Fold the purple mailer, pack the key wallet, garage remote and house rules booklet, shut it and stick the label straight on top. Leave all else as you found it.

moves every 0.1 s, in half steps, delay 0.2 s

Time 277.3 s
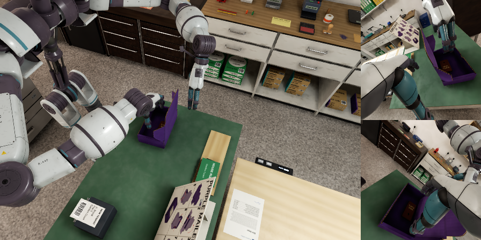C554 R472714414511599499529498596105t521495653i530621654m505620654e384660306 L521715445495599509506491599119t521523646i530361647m506360648e487655570

R468478423504504508500 L525522396495510490500e529520407
R471488423503504505500 L525518396495510490500e523518404
R472500424502506504500 L521520395495510490500e519518403
R474508428500508503500 L518524395496508492500e515518402
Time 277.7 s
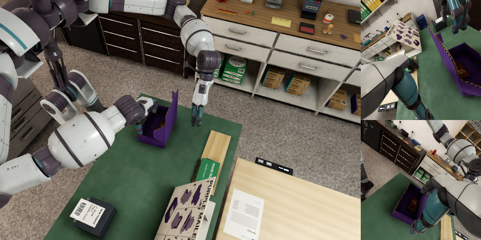C554 R464705398504600502531496595105t521495653i530621654m505620654e370652301 L527719423501600507514493599119t521525645i530359647m506358648e495659551

R476516432502508501500 L520526396495508493500e512518403
R479520435500508500500 L521524395494508492500e508516401
R480524441497510497500 L520524396495510490500e502516399
R482522448495510496500 L520522396493510489500e497514398
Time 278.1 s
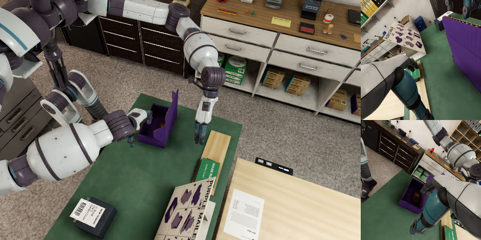C554 R459706383503600504535495593105t521495653i530621654m505620654e355649298 L531724401506600504520495598119t521525645i530359646m506358648e498662529

R478524455495512493500 L520522396492508491500e491512396
R476524464492514491500 L518526395494508492500e487514395
R469522474489516488500 L519524398494508492500e483512394
R462520483486518488500 L517524402494508492500e479510395
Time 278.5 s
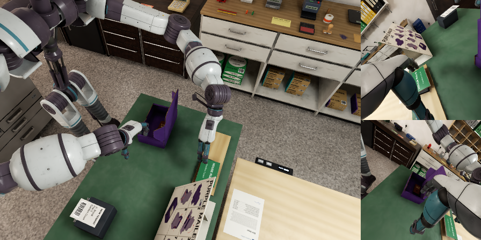C554 R455711372506600501542496591105t521495653i530621654m505620654e344646298 L536729380511599500526497596119t521525645i530359646m506358648e498665508

R468510491488514487500 L515514426494504492500e479504419
R483504499 L507506464e488502461
L504502493498500496500
hold
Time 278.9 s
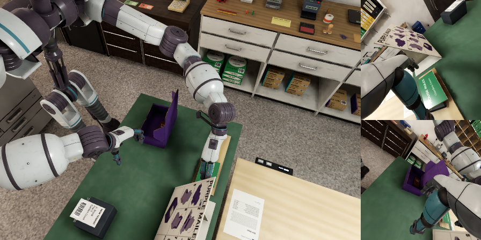C554 R450715368513599493551500586105t521495653i530621654m505620654e332641298 L539733361514599496531500595119t521525645i530359646m506358648e494667486

hold
hold
hold
R497500497 L498498499
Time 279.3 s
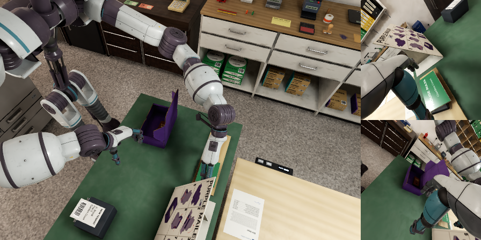C554 R449715368515598491552500585105t521495653i530621654m505620654e331641298 L540734359517598495532500595119t521525645i530359646m506358648e493667485

hold
hold
hold
hold
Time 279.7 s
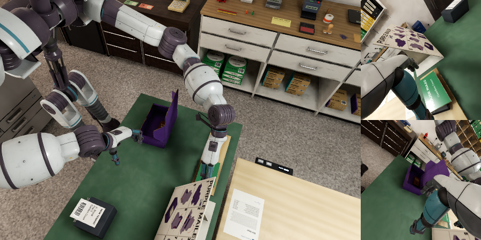C554 R448715367515598491552500585105t521495653i530621654m505620654e330641298 L540733359517598495532500595119t521525645i530359646m506358648e493667485

L497526500t500498501i500501501m500502501
L494552500i500501500m500501500
L494566500t500494502i500503501m500503500
L500554500t500498501i500502501m500502501
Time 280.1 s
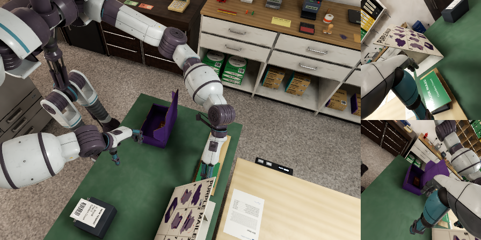C554 R448715367515598491552500585105t521495653i530621654m505620654e330641298 L540735359517598495531500595119t521525645i530359647m506358648e493668485

L500540500t500497501i500502501m500501501
L497534500t500492502i500505502m500503501
Lt500486504i500509503m500505501
L500504500t500504499i500498500m500500501
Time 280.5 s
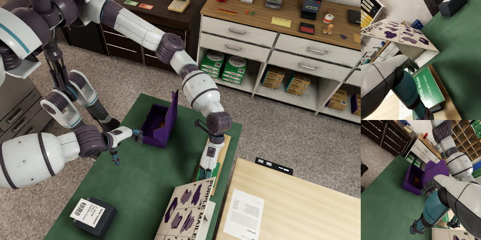C554 R448715367515598491552500585105t521495653i530621654m505620654e330641298 L539747359516599495531500595119t521521647i530361648m506361649e490674483

Lt500507498i500495498m500498500
Lt500503499i500497499m500499500
L500502500t500504499i500499500m500499500
hold
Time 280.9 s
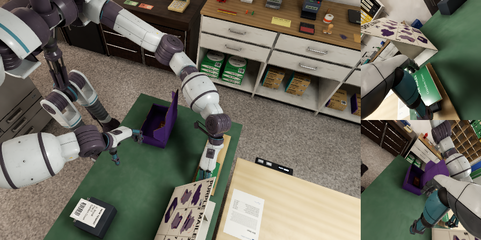C554 R448715367515598491552500585105t521495653i530621654m505620654e330641298 L539749359517598495531500595119t521518648i530363649m506362650e489675482

hold
L502502501
hold
hold
hold
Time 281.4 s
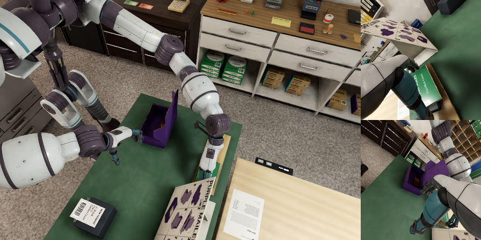C554 R448715367515598491552500585105t521495653i530621654m505620654e330641298 L539749359517598495532500595119t521522647i530362649m506361650e489675482

Rt500501500i500497501m500497501 Lt500498501i500502501m500502501
Rt500505500i500494501m500494501 Lt500495503i500505503m500505503
Ri500494500 Lt500491505i500508505m500509505
Rt500504500m500496500 Lt500489505i500510505m500511504
Rt500503500i500497500 Lt500489503i500501500m500511502
Rt500504500i500499500m500498499 Lt501498500i500502500m500499499
